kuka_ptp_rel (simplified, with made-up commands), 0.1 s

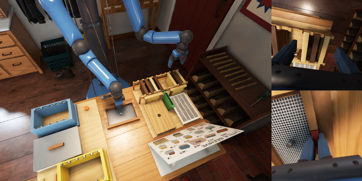R joints -25 31 45 0 -76 -63, 549 3 29, 0 1 -100, -100 4 0, 13. L joints 35 19 95 0 -115 -35, 458 476 205, 0 0 -100, 0 100 0, 94. Torso joints 774. Base. Camera 1011 -79 921, -51 23 -83, 36 93 4

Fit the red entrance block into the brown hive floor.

R: PTP_REL {A1 -0.01, A2 -0.05, A3 0.10, A4 -0.08, A5 -0.05, A6 0.05}
R: GRIP(28.2)
